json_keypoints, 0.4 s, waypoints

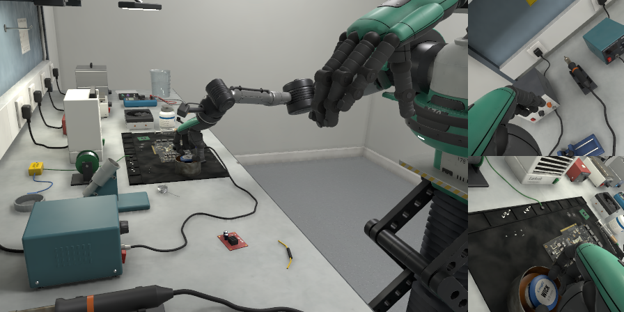R 583 -355 889, -1 0 -100, 47 -88 0, 21, tips 16 22 107, 17 72 107, 6 45 66, -10 41 59, -22 41 53. L 506 270 1172, 0 0 -100, -100 0 0, 96, tips 15 12 123, 21 -106 124, 4 -106 125, -13 -107 122, -28 -104 102. Camera 784 639 1268, -30 -89 -34, -95 30 4
{"right": {"points": [583.6, -354.4, 1009.3, 573.2, -336.4, 889.4, 592.5, -373.1, 889.3], "thumb": [16.1, 21.6, 106.5], "index": [16.7, 71.5, 107.3], "middle": [6.0, 44.6, 65.7], "ring": [-10.4, 41.5, 58.7], "little": [-21.6, 40.6, 53.1]}, "left": {"points": [505.7, 270.2, 1292.1, 447.7, 270.2, 1172.1, 563.7, 270.2, 1172.1], "thumb": [15.1, 12.0, 123.1], "index": [21.1, -105.7, 124.2], "middle": [4.0, -106.2, 125.3], "ring": [-12.5, -106.9, 121.5], "little": [-28.1, -104.4, 102.2]}}

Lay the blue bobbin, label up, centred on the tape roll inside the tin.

{"right": {"points": [584.0, -354.5, 1008.9, 573.9, -337.2, 888.9, 592.5, -372.5, 888.9], "thumb": [15.1, 21.5, 106.5], "index": [16.7, 70.5, 107.3], "middle": [6.0, 44.7, 65.7], "ring": [-10.6, 41.7, 58.5], "little": [-21.2, 40.5, 53.0]}, "left": {"points": [505.8, 270.2, 1292.0, 447.7, 270.2, 1172.1, 563.7, 270.3, 1172.0]}}
